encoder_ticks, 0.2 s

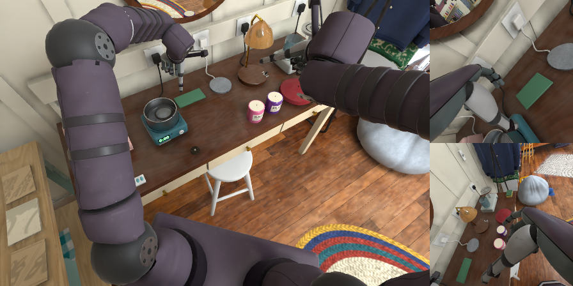R joints -39 4 -10 126 -70 31 149, 589 -33 395, 41 63 -66, 63 -72 -29, 82, tips 15 -25 137, 15 109 141, 6 35 80, -9 32 70, -22 32 63. L joints 6 38 -4 78 123 -41 -125, 695 339 157, -10 9 -99, -84 -55 3, 87, tips 15 10 140, 24 -92 140, 6 -93 140, -9 -32 70, -22 -31 63. Torso joints 528. Camera 41 18 779, 53 13 -84, 24 -97 0
1601,2095,1929,3484,1251,2405,3739,82,15,-25,137,15,109,141,6,35,80,-9,32,70,-22,32,63,2117,2476,2001,2938,3449,1585,620,87,15,10,140,24,-92,140,6,-93,140,-9,-32,70,-22,-31,63,528

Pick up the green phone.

1601,2095,1929,3484,1252,2405,3738,82,15,-24,137,15,109,141,6,35,79,-9,32,70,-23,32,63,2103,2573,1962,2876,3433,1620,749,85,15,10,140,24,-90,140,6,-91,140,-9,-32,70,-22,-32,63,528
